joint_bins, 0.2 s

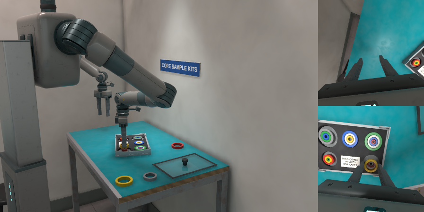R joints 54 17 -98 105 -129 83 -50, 414 0 58, 0 0 -100, -59 -81 0, 51. L joints 85 57 -123 98 81 -53 59, 541 421 129, 0 0 -100, 26 -97 0, 64. Torso joints 918. Camera -435 -1243 612, 65 73 -22, 74 -67 -1

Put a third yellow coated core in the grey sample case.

127 128 127 126 127 127 127 78 128 128 128 128 128 128 128 128 128
